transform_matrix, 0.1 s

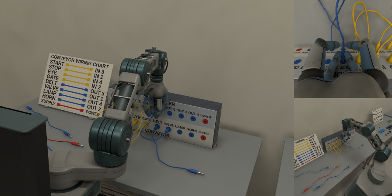R 631 -119 946, 0 0 -100, 75 67 0, 26, tips 0 -27 157, 26 0 157, 0 19 158, -19 0 159. Base. Camera -749 -604 1625, 86 33 -38, 37 -93 5
matrix: -0.667 0.745 -0.003 0.631 0.745 0.667 0.000 -0.119 0.002 -0.002 -1.000 0.946; gripper: 0.026; thumb: 0.000 -0.027 0.157; index: 0.026 0.000 0.157; middle: 0.000 0.019 0.158; ring: -0.019 0.000 0.159
base: 0.000 0.000 0.000

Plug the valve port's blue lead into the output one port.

matrix: -0.666 0.745 0.026 0.630 0.746 0.666 0.000 -0.119 -0.017 0.020 -1.000 0.945; gripper: 0.028; thumb: 0.000 -0.028 0.157; index: 0.028 0.000 0.157; middle: 0.000 0.021 0.158; ring: -0.021 0.000 0.159
